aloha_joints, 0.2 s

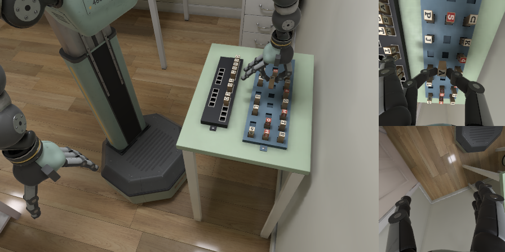R joints -8 125 -6 120 -59 22 37, 391 -467 232, 0 0 -100, 0 100 0, 126, tips 0 -75 145, 23 74 147, 0 74 147, -23 74 147. L joints 103 31 -123 88 -63 12 -12, 581 221 96, 0 0 -100, 93 36 0, 13, tips 0 16 144, 23 -94 136, 0 -14 146, -23 -96 135. Torso joints 768. Base. Camera 811 -484 803, -40 44 -81, 80 59 -7
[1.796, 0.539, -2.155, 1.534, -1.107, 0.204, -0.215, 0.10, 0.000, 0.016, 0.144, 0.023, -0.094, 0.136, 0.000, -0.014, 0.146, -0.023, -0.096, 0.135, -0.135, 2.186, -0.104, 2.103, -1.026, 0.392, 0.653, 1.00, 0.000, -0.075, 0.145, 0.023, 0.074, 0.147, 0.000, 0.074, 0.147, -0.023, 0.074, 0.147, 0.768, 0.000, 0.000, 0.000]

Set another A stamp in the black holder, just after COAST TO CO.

[1.825, 0.520, -2.141, 1.618, -1.119, 0.196, -0.123, 0.00, 0.000, 0.009, 0.142, 0.023, -0.088, 0.140, 0.000, -0.003, 0.142, -0.023, -0.089, 0.139, -0.130, 2.189, -0.104, 2.101, -1.029, 0.399, 0.651, 1.00, 0.000, -0.075, 0.145, 0.023, 0.074, 0.147, 0.000, 0.074, 0.147, -0.023, 0.074, 0.147, 0.765, 0.000, 0.000, 0.000]
